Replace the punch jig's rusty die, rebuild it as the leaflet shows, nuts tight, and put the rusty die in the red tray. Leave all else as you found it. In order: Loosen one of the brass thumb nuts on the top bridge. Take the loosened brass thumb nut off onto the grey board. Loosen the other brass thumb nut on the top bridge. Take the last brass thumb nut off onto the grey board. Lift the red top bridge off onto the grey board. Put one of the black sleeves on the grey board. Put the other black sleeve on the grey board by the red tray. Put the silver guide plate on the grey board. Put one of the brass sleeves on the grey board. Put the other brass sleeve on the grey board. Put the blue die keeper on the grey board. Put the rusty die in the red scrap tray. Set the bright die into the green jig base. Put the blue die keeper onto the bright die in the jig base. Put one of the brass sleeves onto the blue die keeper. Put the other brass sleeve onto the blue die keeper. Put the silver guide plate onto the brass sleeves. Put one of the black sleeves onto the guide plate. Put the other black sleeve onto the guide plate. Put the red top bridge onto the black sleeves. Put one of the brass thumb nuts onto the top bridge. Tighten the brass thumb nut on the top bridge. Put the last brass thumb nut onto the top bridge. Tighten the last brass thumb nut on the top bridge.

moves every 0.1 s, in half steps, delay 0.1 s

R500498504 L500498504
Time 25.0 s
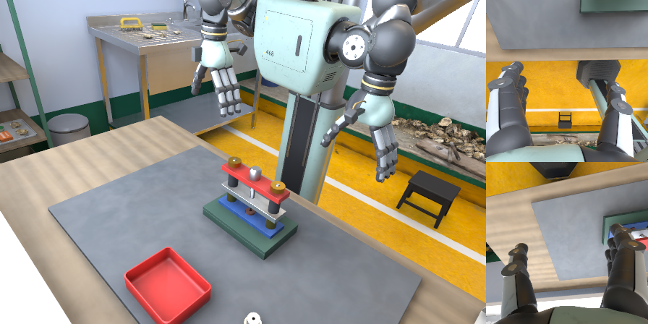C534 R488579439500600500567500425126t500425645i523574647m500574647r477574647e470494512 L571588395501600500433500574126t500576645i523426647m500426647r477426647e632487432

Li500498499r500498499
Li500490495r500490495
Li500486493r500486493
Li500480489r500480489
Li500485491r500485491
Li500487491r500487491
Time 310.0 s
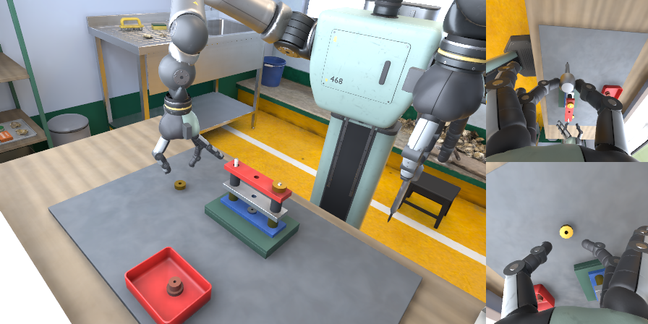C534 R472614413500600500584500555048t500466645i523601631m500532646r477602629e469514483 L572563347500600499432500427020t500521645i523422645m500483646r477422645e643484376

hold
hold
R502516500t500504500i500502498m500497500
R502536500t500505500m500495500e491530488
R500552500500498500500t500505500e485546489
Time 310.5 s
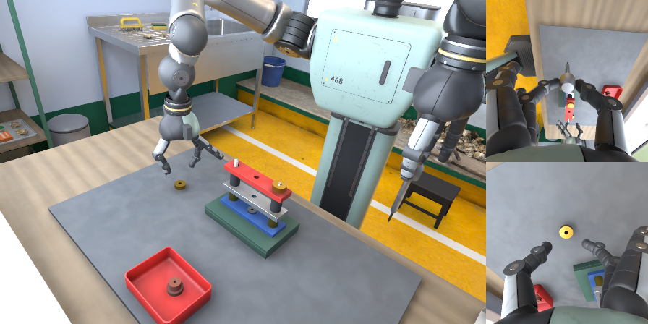C534 R472616413500600500584500555046t500467645i523600631m500531647r477602629e468517482 L572563347500600499432499427020t500521645i523422645m500483646r477422645e643484376

R500554500t500505500m500495500
R500544502t500505500m500495500
R502530502t500505500m500495500
R502512502t500505500m500495500
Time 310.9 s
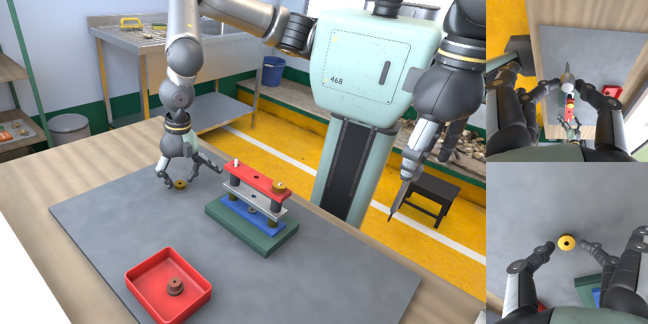C534 R471628413500600500583500556033t500474645i523600632m500524646r477602629e466523480 L572563346500600499432500427020t500521645i523422645m500483646r477422645e643484376

R502502502t500505500m500495500
Rt500505500m500495500
Rt500506500m500500501
Rm500501500
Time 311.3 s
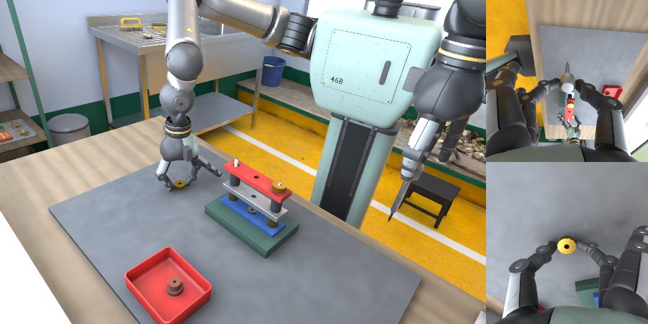C534 R471628413500600500583500556027t500475645i523600632m500520647r477602629e466524480 L572563347500600499432499427020t500521645i523422645m500483646r477422645e643484376

Rt500507500
R504498504500498500500t500507499
R504482504500482500500t500508499
R504458502500462498500t500504498m500494498
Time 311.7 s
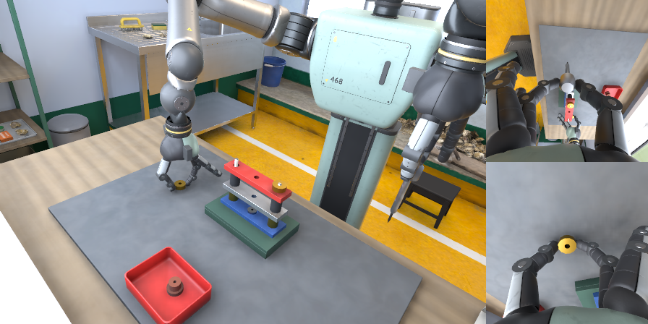C534 R471627413499600500580501560026t500480646i523600632m500523647r477602629e466523480 L572563346500600499432500427020t500521645i523422645m500483646r477422645e643484376

R508436500500434498500t500504498i500500499m500487497r500498502
R512426497500408500500t500507497i500497503m500482494r500494505e520446501
R520422493500394500500i500494505m500484495r500492506
R528424490502394500500t500510497i500494505r500493506
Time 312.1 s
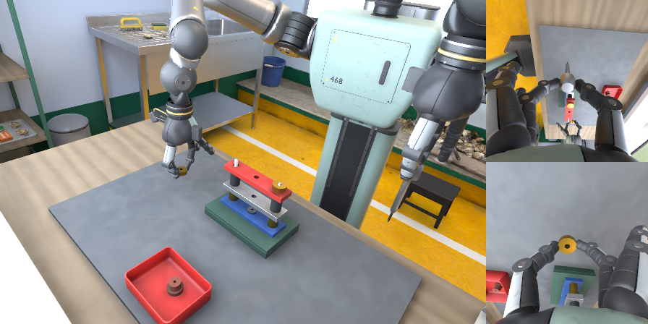C534 R474612412500600499531501595023t500479645i523596635m500520646r477597634e470512482 L572562347500600499432500427020t500521645i523422645m500483646r477422645e643484376

R535430488502392500500i500494504r500494505
R541436486500392500500i500495503r500493505
R547442483500394500500t500509497i500496502e525468485
R553446481500392500500i500494503r500496502
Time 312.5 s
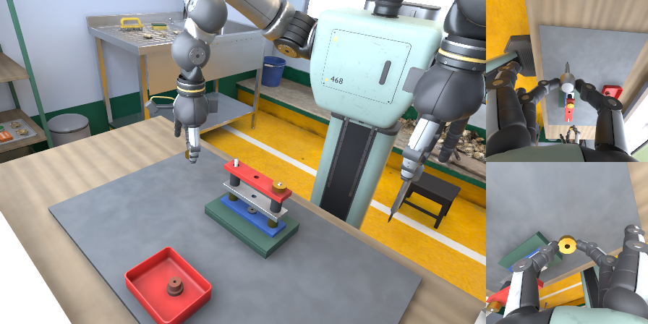C534 R482598409500600500453500588023t500479645i523589639m500520646r477588641e475503480 L572563346500600499432500427020t500521645i523422645m500483646r477422645e643484376

R557454479500394500500i500493504
R563462477500394500500i500493504
R567468474500394498500i500493503
R567476476500398498500e542468468
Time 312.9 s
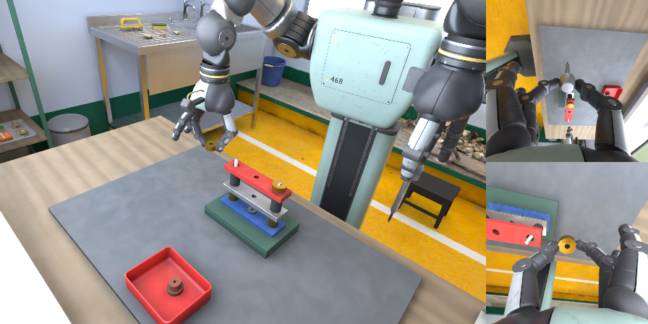C534 R495590403500600500404500528023t500479645i523582644m500520646r477584643e483496475 L572563346500600499432500427020t500521645i523422645m500483646r477422645e643484376

R559488479500408500500
R547498483500424500500i500498501
R528500492500458498500
R508500500
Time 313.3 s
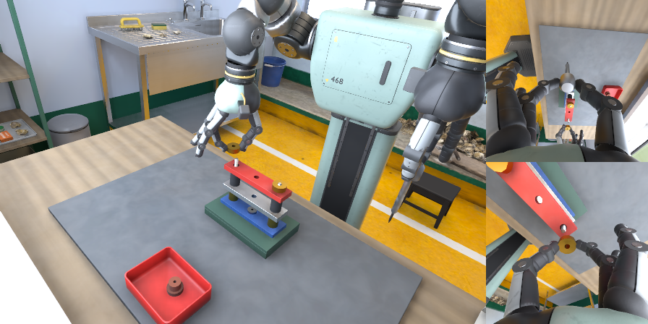C534 R505589399500600500403500474023t500479645i523578645m500520646r477584643e489491470 L572563346500600500432500427020t500521645i523422645m500483646r477422645e643484376

hold
R500498504500500500500
R502498500500494500500
R505502490500468500500
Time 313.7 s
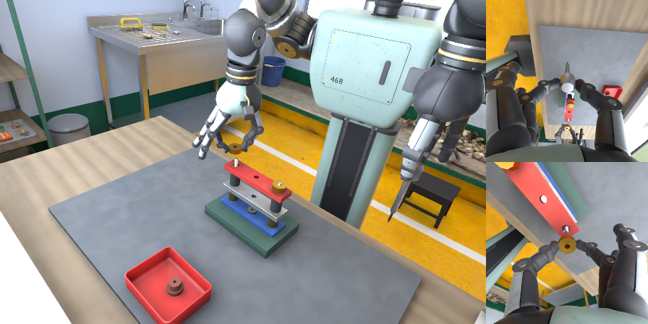C534 R505589399500600500404500472023t500479645i523577645m500520646r477584643e489491470 L572563346500600499432500427020t500521645i523422645m500483646r477422645e643484376

R507506480500446500500
R505504484498460500500
R504502494498484500500
hold
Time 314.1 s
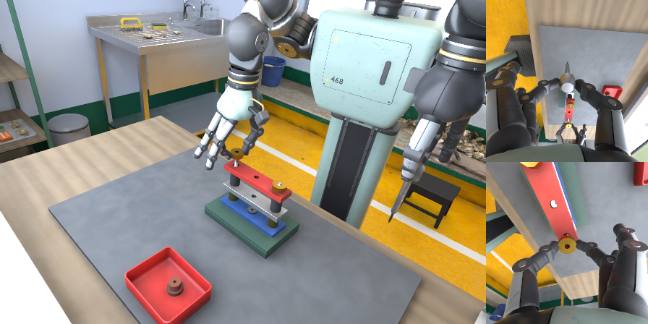C534 R506590395500600500415500447023t500479645i523577645m500520646r477584643e492491467 L572563346500600500432500427020t500521645i523422645m500483646r477422645e643484376

R500498504
hold
hold
R500500504
R500504504
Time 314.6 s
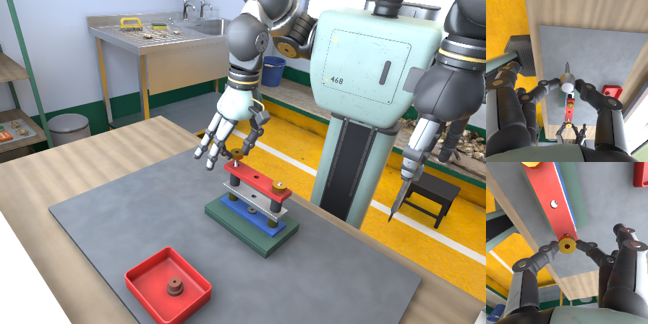C534 R506590396500600500415500447023t500479645i523577645m500520646r477584643e491491467 L572563346500600499432499427020t500521645i523422645m500483646r477422645e643484376

R500508504
R500508502
R502506502
hold
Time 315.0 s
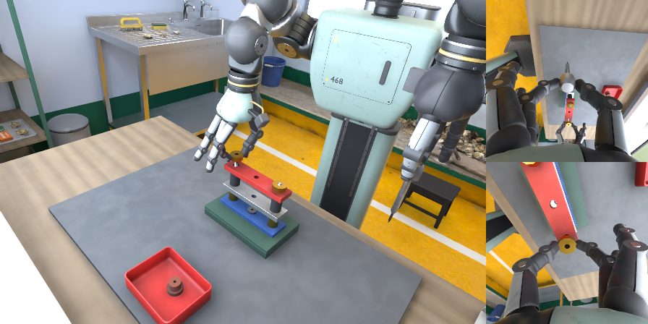C534 R506592396500600500415500447023t500479645i523577645m500520646r477584643e491492466 L572563346500600499432500427020t500521645i523422645m500483646r477422645e643484376

hold
hold
R500502502
R498508500500508500500
R500508500500550500500
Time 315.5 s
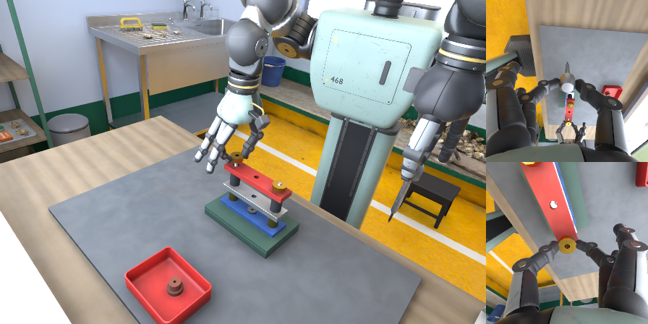C534 R506593396500600500415500448023t500479645i523577645m500520646r477584643e491493466 L572563346500600499432499427020t500521645i523422645m500483646r477422645e643484376

R500502500500594500500
R500498500500616500500
R500498500500618500500e486520495
R500498500498622502500
